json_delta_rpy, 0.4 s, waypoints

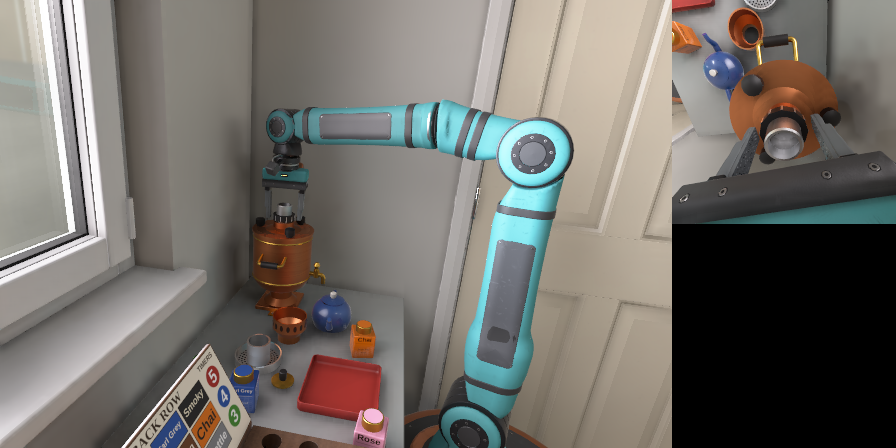R 609 64 259, 0 0 -100, 84 55 0, 70. Camera -66 806 558, 54 -79 -30, -81 -58 8

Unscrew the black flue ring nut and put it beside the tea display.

{"arm": {"position": {"x": 0.1, "y": 0.3, "z": 0.2}, "rotation": {"roll": 0.0, "pitch": 0.1, "yaw": -6.9}, "grip": 0.27}}
